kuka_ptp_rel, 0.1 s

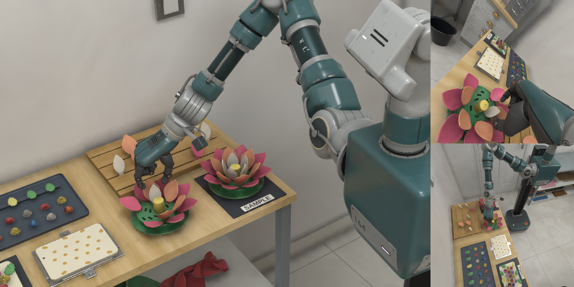R joints 16 124 -60 118 47 -6 57, 350 -510 88, 3 -13 -99, 100 -5 3, 23, tips 15 21 124, 15 73 125, 6 43 74, -10 40 66, -22 39 60. Torso joints 663. Base. Camera 659 681 1035, -30 -76 -57, -91 40 -5

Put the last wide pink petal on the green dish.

PTP_REL {A1 -0.17, A2 1.19, A3 -1.16, A4 -0.32, A5 -0.11, A6 2.09, A7 -0.46}
GRIP(28.8)
SET_thumb({thumb_x -0.1, thumb_y -3.9, thumb_z 0.0})
SET_index({index_x 0.0, index_y 3.5, index_z 0.0})
